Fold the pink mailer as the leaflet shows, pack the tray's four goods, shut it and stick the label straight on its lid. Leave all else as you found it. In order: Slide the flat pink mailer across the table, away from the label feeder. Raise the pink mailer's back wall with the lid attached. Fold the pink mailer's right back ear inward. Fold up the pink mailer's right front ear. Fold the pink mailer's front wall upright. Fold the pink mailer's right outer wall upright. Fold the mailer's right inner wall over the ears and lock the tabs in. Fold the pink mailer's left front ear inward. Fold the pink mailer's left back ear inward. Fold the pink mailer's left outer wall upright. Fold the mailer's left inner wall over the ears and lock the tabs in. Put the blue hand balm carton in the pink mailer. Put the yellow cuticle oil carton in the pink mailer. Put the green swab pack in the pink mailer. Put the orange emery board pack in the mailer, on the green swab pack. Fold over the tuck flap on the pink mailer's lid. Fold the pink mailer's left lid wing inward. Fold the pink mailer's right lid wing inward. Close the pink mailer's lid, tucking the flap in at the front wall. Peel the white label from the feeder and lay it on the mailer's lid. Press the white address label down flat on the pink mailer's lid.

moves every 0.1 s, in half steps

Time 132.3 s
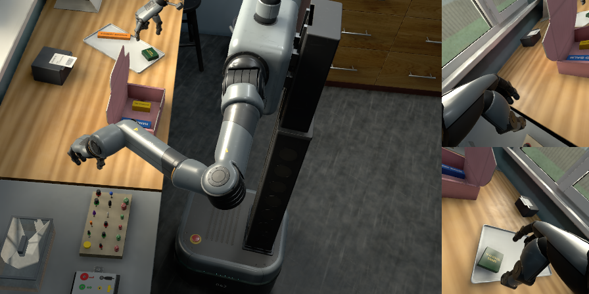C548 R464815668501600499411500455049t517502623i528590625m506544574r487540567e566732685 L442809496506600507581500442039t516481624i526426625m506426625r485425621e533743432

hold
R499502498
hold
R499500498
hold
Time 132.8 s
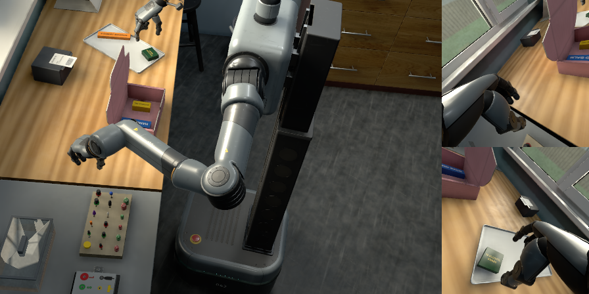C548 R464815668501600499411500455049t517502623i528590625m506544574r487540567e566733685 L442809496506600507581500442039t516481624i526426625m506426625r485425621e533743432

hold
R505522493t500504500i499496500
R508546485t500506500i499494500
R512554478t500506500i499494500
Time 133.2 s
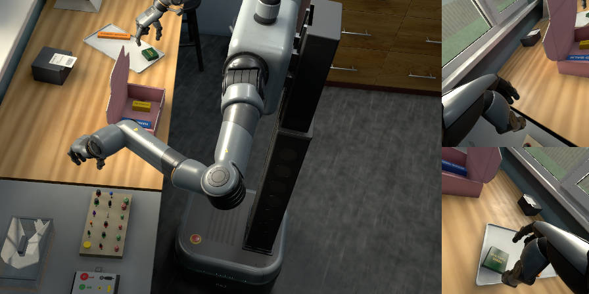C548 R465822666501600499411501455042t517506623i527586625m506544574r487540567e566736685 L442809496506600507581500442039t516481624i526426625m506426625r485425621e533743432

R512554478501498502500t500505500i499494500
R507558487t500505500i499494500
R502558499500500500500i499495500
R499536503t500504500i499495500
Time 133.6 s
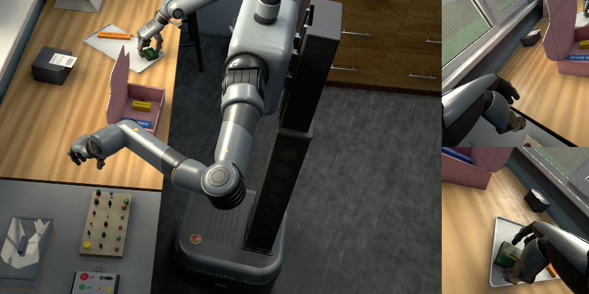C548 R466834664501600500411500454033t517511623i526579625m506544574r487540567e566744683 L442809496506600507581500442039t516481624i526426625m506426625r485425621e533743432

Ri499495500
Rt500503500i499495500
Rt500504500i500495500
Rt500500501i500499500
R500502500t500501500i500499500m500500499r500500499
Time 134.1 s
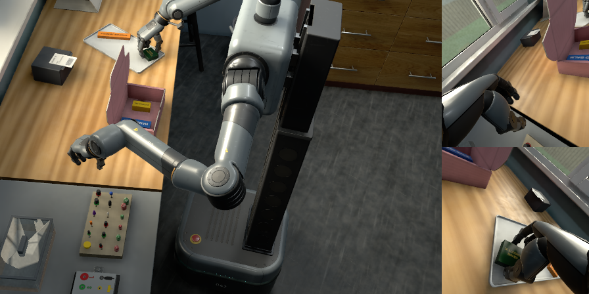C548 R466834664500600500411500454030t516513624i526575625m506544574r487540566e566745683 L442809496506600507581500442039t516481624i526426625m506426625r485425621e533743432

hold
R500500500t501503500i500498500m500500498r500500498
R500494500e497486504
R500482500e500480504
R498462501
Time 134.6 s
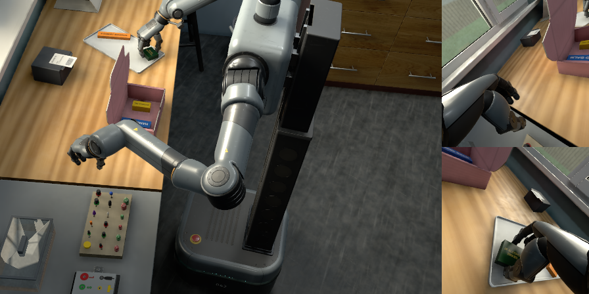C548 R466832664500600500411500454029t517514624i526575625m506544572r487540565e565743683 L442809496506600507581500442039t516481624i526426625m506426625r485425621e533743432

R500444500t500502500
R502420499
R502412499
R499442498
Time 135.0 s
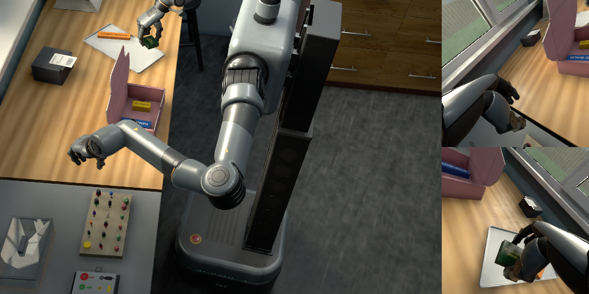C548 R466816664500600500411500454029t517514624i526575625m506544572r487540564e567731685 L442809496506600507581500442039t516481624i526426625m506426625r485425621e533743432

R499480498
hold
hold
hold
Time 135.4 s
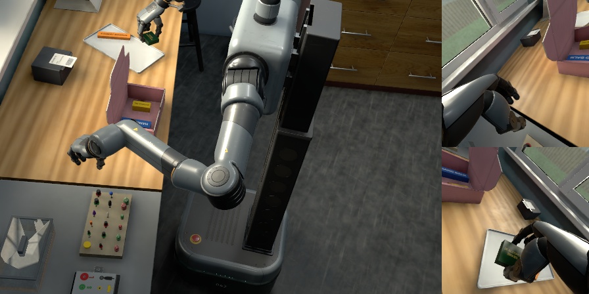C548 R466814664500600500411500454029t517514624i526575625m506544572r487540564e567729685 L442809496506600507581500442039t516481624i526426625m506426625r485425621e533743432

hold
R487504475505510502500e494506501 Le500500500
R476508447511520504500
R469508430514524506500
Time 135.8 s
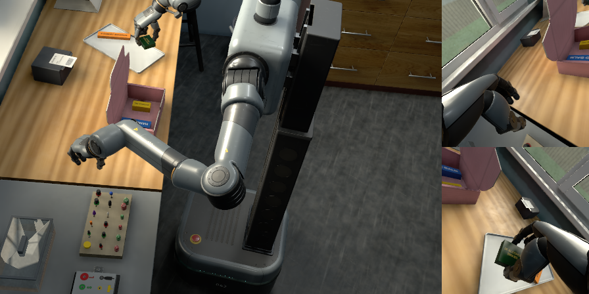C548 R463815657500600505407502462029t517514624i526575625m506544572r487540564e566732685 L442809496506600507581500442039t516481624i526426625m506426625r485425621e533743432

R475510428514526506500
R504520415520534499500
R541534399527546491500
R565520389528552488500
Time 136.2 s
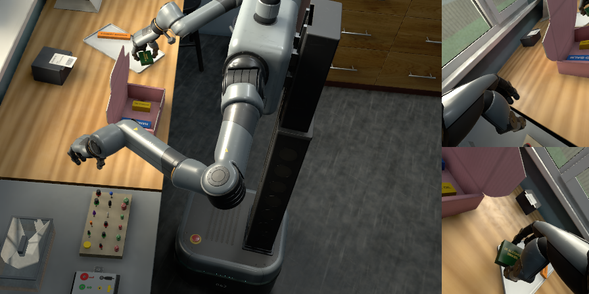C548 R467821637507598520401509491029t517514624i526575625m506544572r487540564e564755680 L442809496506600507581500442039t516481624i526426625m506426625r485425621e533743432

R579490386525554487500
R562462384513546491500
R528442378497534499500
R495448375486520507500
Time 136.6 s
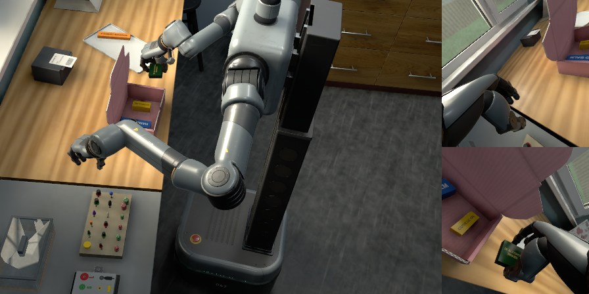C548 R477811611516597520403512522029t517514624i526575625m506544572r487540564e553776666 L442809496506600507581500442039t516481624i526426625m506426625r485425621e533743432

R473468370480510514500
R463492369478504518500e438542426
R464510366476500519500e449534430
R473536388479500515500e474528444
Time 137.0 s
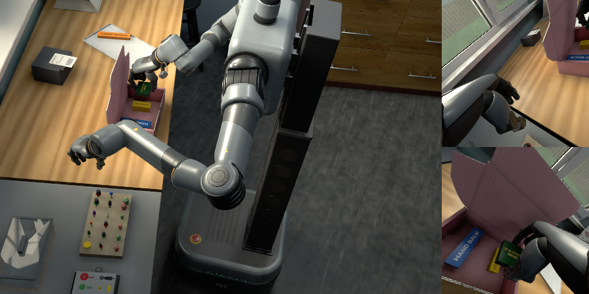C548 R469811582504600504403503524029t517514624i526575625m506544572r487540564e539786650 L442809496506600507581500442039t516481624i526426625m506426625r485425621e533743432

R482566424485500510500e500520464
R491588464492498506500e517512489
R501596497e525506505
R504582512500500500500
